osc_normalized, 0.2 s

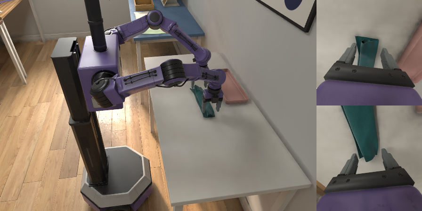R 594 -114 44, 0 0 -100, 100 -2 0, 70. L 590 117 44, 0 0 -100, 100 -3 0, 72. Base. Camera 193 -1050 893, 9 76 -64, 99 -13 -1

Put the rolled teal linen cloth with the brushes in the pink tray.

[0.006, -0.001, -0.098, 0.000, 0.000, 0.000, -0.48, -0.001, -0.002, -0.099, 0.000, 0.000, 0.000, -0.53, 0.000, 0.000, 0.000]
